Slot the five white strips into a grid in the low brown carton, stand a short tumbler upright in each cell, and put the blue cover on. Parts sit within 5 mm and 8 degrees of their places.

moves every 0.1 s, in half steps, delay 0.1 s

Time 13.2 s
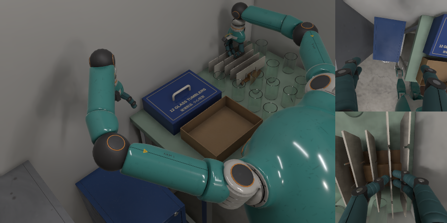C546 R556778600495600506436492576005t500489646i512510647m488510647e614718546 L440726459500600500570500572126t500575645i512426647m488426647e453680387

Rt500505500i500495500m500495500
Rt500502499i500498499m500498499
Rt500507496i500494497m500494497
Rt500513493i500490495m500490495
Rt500515492i500489494m500489494
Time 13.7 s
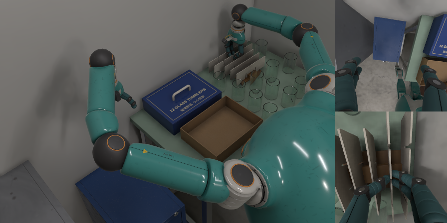C546 R556780600495600506436492576000t500491645i512507647m488507647e614718546 L440726459500600500570500572126t500575645i512426647m488426647e453680387

Ri500488495m500489495
R507498492t500514493
R513500485i500489495
R517500481
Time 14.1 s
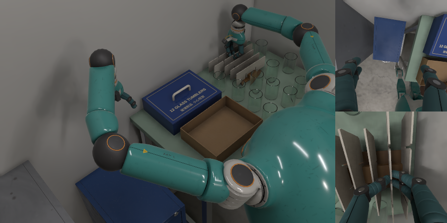C546 R556780600495600506436492576000t500492645i512507647m488507646e615718546 L440726459500600500570500572126t500575645i512426647m488426647e453680387

R515498481
R509488487
R502474494
R500448500
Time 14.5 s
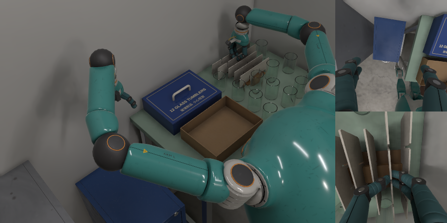C546 R560778596495600506436492576000t500492645i512506646m488507646e621716545 L440726459500600500570500572126t500575645i512426647m488426647e453680387

R500428498
R497418490
R492422477e500462498
R485448457
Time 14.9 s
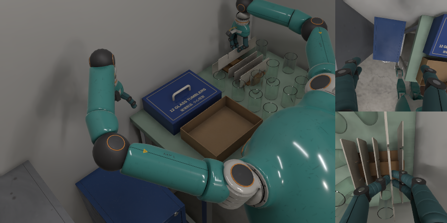C546 R559762594495600506436492576000t500492645i512506646m488507646e621709545 L440726459500600500570500572126t500575645i512426647m488426647e453680387

R479474438
R470492421500498500500
R465498407
R465502401500500502500
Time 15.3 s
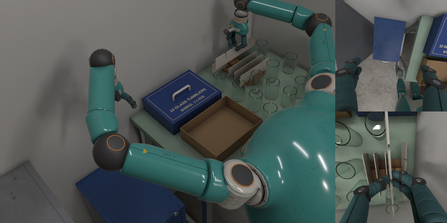C546 R555757582495600507435491576000t500492645i512506646m488507646e624707544 L440726459500600500570500572126t500575645i512426647m488426647e453680387

R465500401500500502500
R465500401500498500500
R463500401500498500500
R463500401e476496504
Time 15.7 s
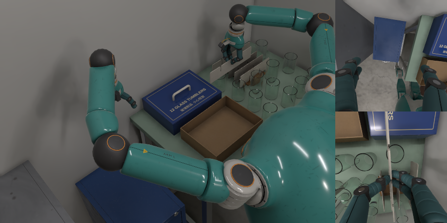C546 R546757557494599508435490575000t500492645i512506646m488507646e623708544 L440726459500600500570500572126t500575645i512426647m488426647e453680387

R463500401500498502500
R463500401
R465502401
R465502401500500500500
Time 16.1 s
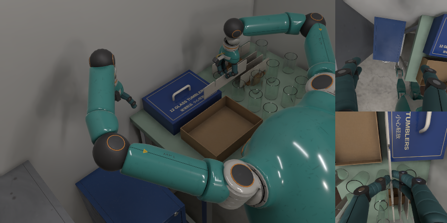C546 R538757535493599509434489574000t500492645i512506646m488507646e614708545 L440726459500600500570500572126t500575645i512426647m488426647e453680387

R463500403
R463502403502498500500
R465506403
R469514413e427502490
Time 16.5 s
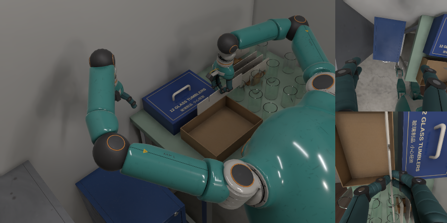C546 R530757513492599510434487574000t500492645i512506646m488507646e596710545 L440726459500600500570500572126t500575645i512426647m488426647e453680387

R473522428500500502500e437506487
R484524453
R492522477
R498514494
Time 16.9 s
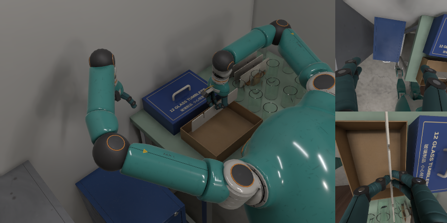C546 R526761500491599510434486574000t500492645i512506646m488507646e587711543 L440726458500600500570500572126t500575645i512426647m488426647e453680387

R500504500
hold
hold
R500506502496500498500
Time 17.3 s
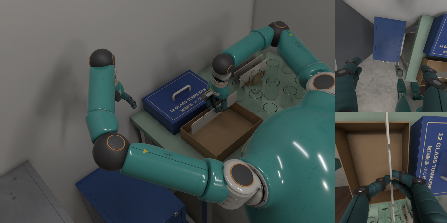C546 R526763499491599510434487574000t500492645i512506646m488507646e586712542 L440726459500600500570500572126t500575645i512426647m488426647e453680387

R500514502494502496500
R500514502
R500512502
R500510500
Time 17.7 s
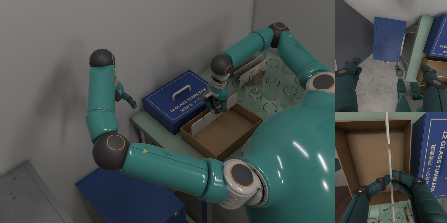C546 R526765499493599508434490574000t500492645i512506646m488507646e587714543 L440726459500600500570500572126t500575645i512426647m488426647e453680387

R500512500
R500520500
R500530500
R500536500
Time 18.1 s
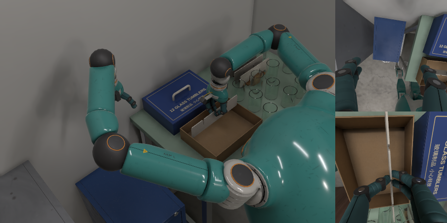C546 R526769499493599508434490574000t500492645i512506646m488507646e587716543 L440726459500600500570500572126t500575645i512426647m488426647e453680387

R500540500
R500538500
R500534500
R500526500t500513494m500488495
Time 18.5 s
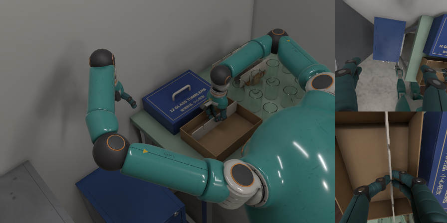C546 R526778499493599508434490574000t500492645i512506646m488507646e587722543 L440726459500600500570500572126t500575645i512426647m488426647e453680387

R500518500
R500510500
hold
hold
Rt500510495i500492496m500491496
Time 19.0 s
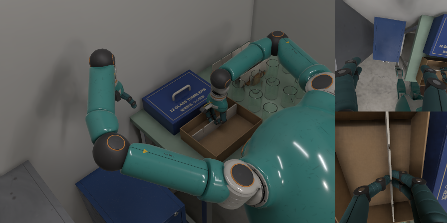C546 R526780499493599508434490574000t500491645i512507646m488507647e587723542 L440726459500600500570500572126t500575645i512426647m488426647e453680387

Rt500503499i500497499m500497499
Rt500499500i500501500m500501500
Rt500498500i500502500m500502500
Rt500498500i500502500m500502500
hold
Rt500499500i500501500m500501500
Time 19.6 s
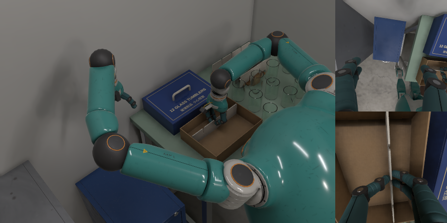C546 R526781499493599508434490574003t500489645i512509647m488509647e587723542 L440726459500600500570500572126t500575645i512426647m488426647e453680387

Ri500502500m500502500
hold
hold
hold
Rt500497500i500503500m500503500
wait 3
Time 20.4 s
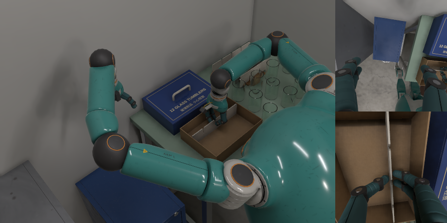C546 R526781499493599508434490574009t500487645i512512646m488512647e587723542 L440726459500600500570500572126t500575645i512426647m488426647e453680387

R500498500
R500486500
R500472500
R500460502
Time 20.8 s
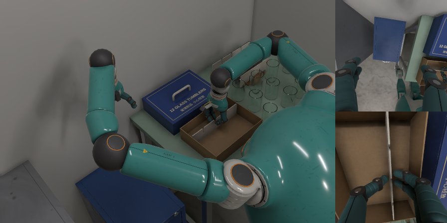C546 R526778499493599508434490574011t500486645i512513647m488513647e587721543 L440726459500600500570500572126t500575645i512426647m488426647e453680387

R504452506498500498500
R508456527
R514468553
R520478580500502500500
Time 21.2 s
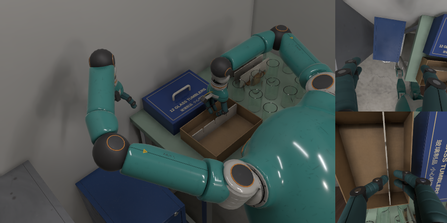C546 R527769503494600507434491574011t500486645i512513647m488513647e589717543 L440726458500600500570500572126t500575645i512426647m488426647e453680387

R525486598e575478512
R528492604
R528496606
R526498606500502500500
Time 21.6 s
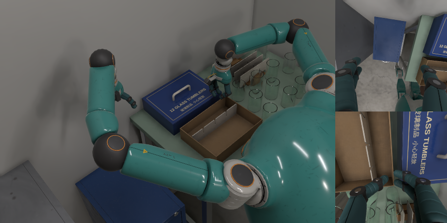C546 R532766525494600507435491575011t500486645i512513647m488513647e604713546 L440726459500600500570500572126t500575645i512426647m488426647e453681387

R528500606
R528500606
R528500606500500500500
R526500606
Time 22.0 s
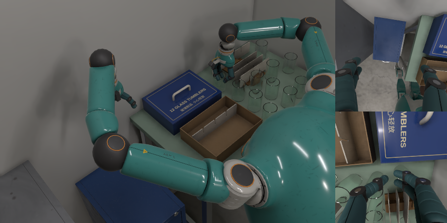C546 R539766552494600506435492576011t500486645i512513647m488513647e617712545 L440726459500600500570500572126t500575645i512426647m488426647e453681387

R526500606e510496499
R526498606502502500500e506494498
R528498606e496498500
R528500606
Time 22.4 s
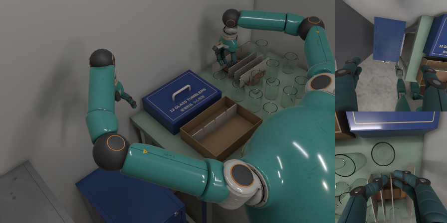C546 R545766576495600506436492576011t500486645i512513647m488513647e618711545 L440726459500600500570500572126t500575645i512426647m488426647e453680387

R526502604500500500500
R523506596
R521506586502502500500
R516508559
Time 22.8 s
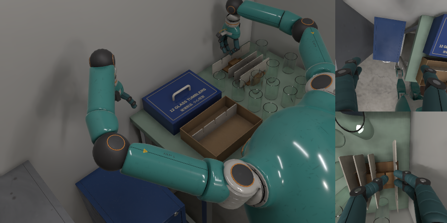C546 R550767597495600505436493577011t500486645i512513647m488513647e610713546 L440726459500600500570500572126t500575645i512426647m488426647e453680387

R507508535
R503504514
R500502504
hold
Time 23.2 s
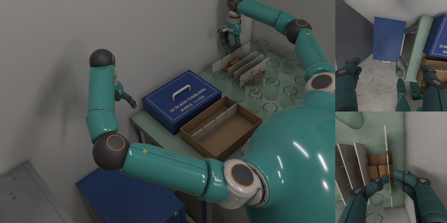C546 R551768602495600506437492577011t500486645i512513647m488513647e607714546 L440726459500600500570500572126t500575645i512426647m488426647e453680387

hold
R506508502500498500500
R512520505
R512536505500498500500
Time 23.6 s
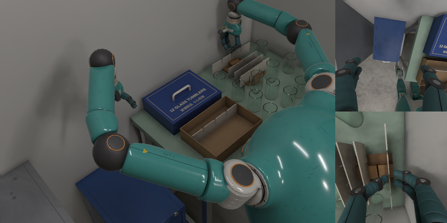C546 R552771602495600506436492576011t500486645i512513647m488513647e608715546 L440726459500600500570500572126t500575645i512426647m488426647e453680387

R510546505500496500500t500504500i500496500m500495500
R508542503i500495500
R502530502t500504500i500495500m500495500
R500514500t500504500i500495500m500494500
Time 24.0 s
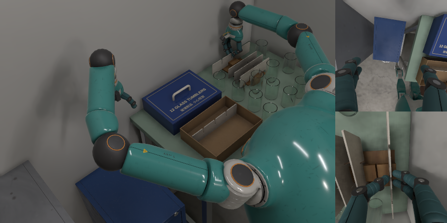C546 R554779603495600506435492575003t500489645i512509647m488509647e609719546 L440726459500600500570500572126t500575645i512426647m488426647e453680387

R500504500t500504500i500495500m500495500
Rt500501500i500499500m500499500
Rt500505497i500496497m500496497
Rt500511494i500492495m500492495
Rt500514492i500489494m500489494
R500498500t500513493
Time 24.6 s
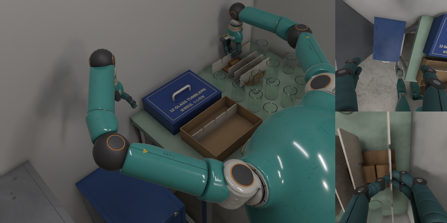C546 R554780603495600506435492575000t500491645i512507646m488507646e609719546 L440726459500600500570500572126t500575645i512426647m488426647e453680387

R500488500i500490496
R500472498t500512494
R498448494e506470500
R497428486
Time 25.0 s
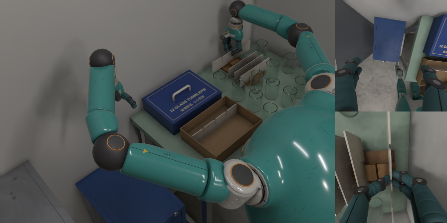C546 R554775603495600506435492575000t500492644i512507646m488506646e609718546 L440726459500600500570500572126t500575645i512426647m488426647e453680387

R495424461
R489432433
R487452411500500500500
R486468399
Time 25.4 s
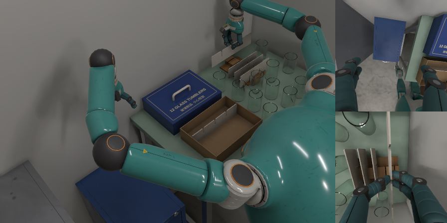C546 R552759589494600507435491575000t500492644i512507646m488506646e617709545 L440726459500600500570500572126t500575645i512426647m488426647e453680387

R484484394
R482492394500498502500e533484492
R484498392
R484500392
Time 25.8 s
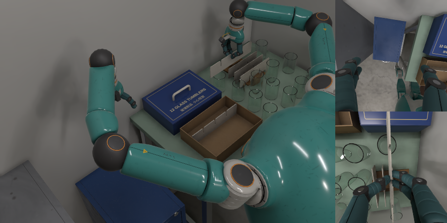C546 R549756569493599508434490575000t500492644i512507646m488506646e623707544 L440726459500600500570500572126t500575645i512426647m488426647e453681387

R482502392
R482502392
R482500392500498502500
R482500392
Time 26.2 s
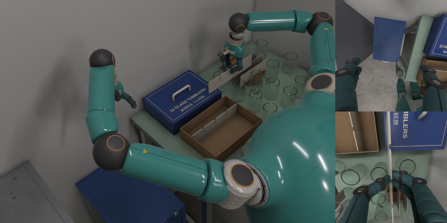C546 R545756545493599508434489574000t500492644i512507646m488506646e624706544 L440726459500600500570500572126t500575645i512426647m488426647e453681387

R482500392
R482500392500500500500e451498506
R482500392
R482500392500500500500
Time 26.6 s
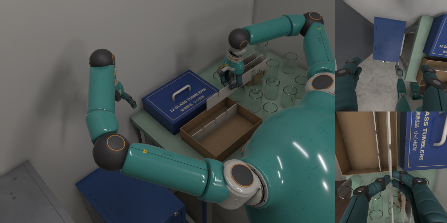C546 R542756520492599509434488574000t500492644i512507646m488506646e616706545 L440726459500600500570500572126t500575645i512426647m488426647e453681387

R482504392
R484506394500498500500
R485514405500498502500
R486522421
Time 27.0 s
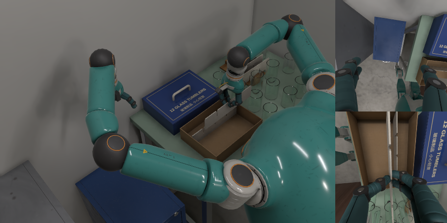C546 R538757497491599510433487573000t500492644i512507646m488506646e598707545 L440726459500600500570500572126t500575645i512426647m488426647e453681387

R492524449
R496522476
R499514492
R500506498
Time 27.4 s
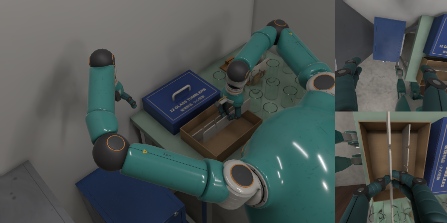C546 R537762487491599509433487573000t500492644i512507646m488506646e586710542 L440726459500600500570500572126t500575645i512426647m488426647e453681387

hold
hold
R498508500498498498500
R498518500496498498500
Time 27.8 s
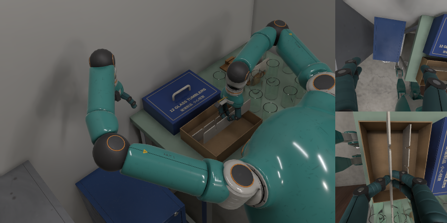C546 R537763487491599509433487573000t500492644i512507646m488506646e585711542 L440726459500600500570500572126t500575645i512426647m488426647e453681387

R498518500
R498512500
R500510500
R500512500
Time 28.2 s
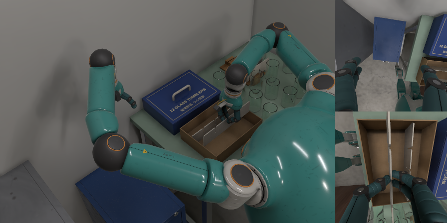C546 R536766487491599507432489573000t500492644i512507646m488506646e586714542 L440726459500600500570500572126t500575645i512426647m488426647e453681387

R500520500
R500530500
R500536500
R500538500
